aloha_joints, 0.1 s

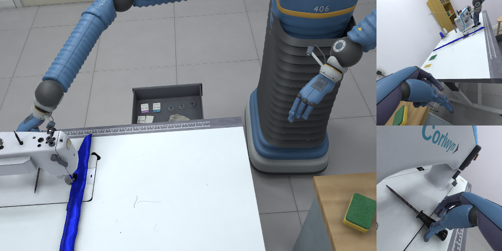R joints 95 86 -95 69 60 -56 76, 646 -1027 125, 20 4 -98, 23 -97 1, 49, tips 15 10 144, 23 73 142, 6 73 142, -10 74 137. L joints 146 9 -135 121 36 -20 121, 600 -160 250, 4 -21 -98, -75 64 -17, 23, tips 16 -14 144, 15 -69 142, 6 -35 81, -9 -31 70. Torso joints 230. Camera 1383 -429 1148, -64 -6 -77, -3 100 -5
[2.544, 0.148, -2.355, 2.108, 0.625, -0.351, 2.108, 0.20, 0.016, -0.014, 0.144, 0.015, -0.069, 0.142, 0.006, -0.035, 0.081, -0.009, -0.031, 0.070, 1.657, 1.495, -1.651, 1.205, 1.050, -0.982, 1.331, 0.42, 0.015, 0.010, 0.144, 0.023, 0.073, 0.142, 0.006, 0.073, 0.142, -0.010, 0.074, 0.137, 0.230]

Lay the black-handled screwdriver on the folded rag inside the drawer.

[2.544, 0.148, -2.355, 2.108, 0.625, -0.351, 2.108, 0.20, 0.015, -0.014, 0.144, 0.015, -0.069, 0.142, 0.006, -0.035, 0.080, -0.009, -0.031, 0.070, 1.657, 1.495, -1.651, 1.205, 1.050, -0.982, 1.331, 0.34, 0.015, 0.015, 0.144, 0.023, 0.069, 0.142, 0.006, 0.068, 0.142, -0.010, 0.069, 0.137, 0.230]
